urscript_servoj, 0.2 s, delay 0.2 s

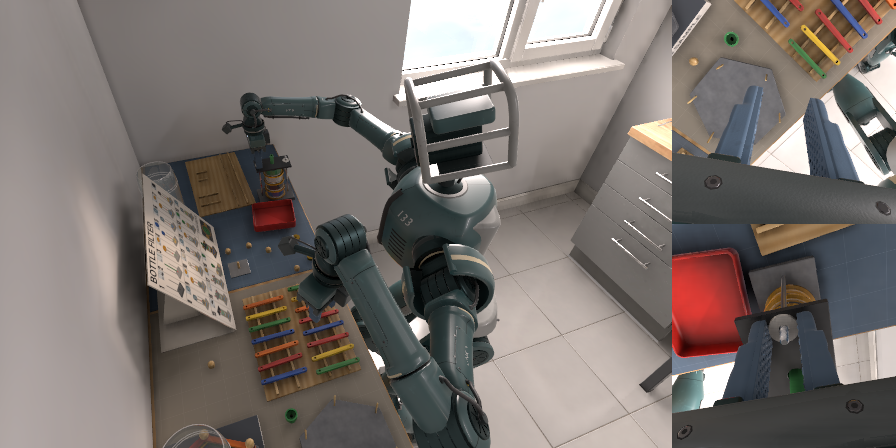R joints 95 57 -86 72 -90 98 -3, 527 -427 162, 1 -1 -100, 29 -96 1, 21. L joints 136 73 -90 121 -55 110 16, 303 287 340, 13 -11 -98, -65 -76 0, 32. Torso joints 334. Base. Camera 296 734 979, -2 -72 -69, -100 2 2
servoj([1.6578, 1.0022, -1.5048, 1.2482, -1.5775, 1.7124, -0.0517]) # right
rq_move(207) # right
servoj([2.3796, 1.2713, -1.5716, 2.1047, -0.9651, 1.9112, 0.2873]) # left
rq_move(180) # left
set_torso([0.334])
set_base([0.000, 0.000, 0.0000])

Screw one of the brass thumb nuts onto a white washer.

servoj([1.6633, 1.0005, -1.5034, 1.2456, -1.5768, 1.7193, -0.0525]) # right
rq_move(181) # right
